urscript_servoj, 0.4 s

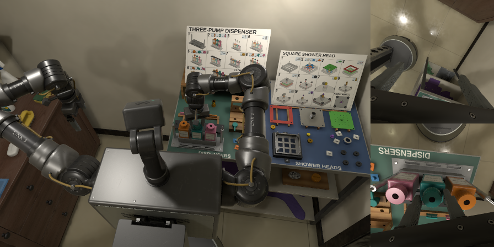R joints 102 8 -110 99 -70 9 164, 498 -65 995, 0 0 -100, -28 96 0, 44. L joints 149 60 -132 127 -84 28 -113, 380 420 1166, 0 0 -100, 99 16 0, 110. Torso joints 797. Base. Camera -260 -150 2057, 58 11 -81, 11 -99 -6
servoj([1.7849, 0.1407, -1.9207, 1.7236, -1.2227, 0.1578, 2.8617]) # right
rq_move(153) # right
servoj([2.6049, 1.0481, -2.3084, 2.2240, -1.4622, 0.4834, -1.9663]) # left
rq_move(0) # left
set_torso([0.797])
set_base([0.000, 0.000, 0.0000])

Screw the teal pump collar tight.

servoj([1.8155, 0.1319, -1.9660, 1.7315, -1.1740, 0.1794, 2.5024]) # right
servoj([2.6068, 1.0491, -2.3086, 2.2231, -1.4641, 0.4847, -1.9685]) # left
set_base([0.000, 0.000, 0.0002])
